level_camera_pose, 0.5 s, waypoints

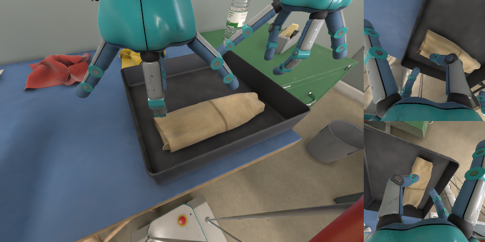R 164 125 235, 0 100 0, -6 0 -100, 33, tips 0 -23 123, 98 0 106, 0 23 123, -99 0 106. L -29 128 147, 0 100 1, -9 -1 100, 33, tips 0 23 123, 98 0 107, 0 -23 123, -97 0 107. Base. Head -26 52. Camera 251, 0 78 62, 100 0 0
R541531309500600500494500400033t500500500i500500500m500500500r500500500 L493532287500600501491499600033t500500500i500500500m500500500r500500500 B500500500 E500500

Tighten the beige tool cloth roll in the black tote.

R541531309500600500494500400083t500469502m500523503r519500514 Li501500499r500500499
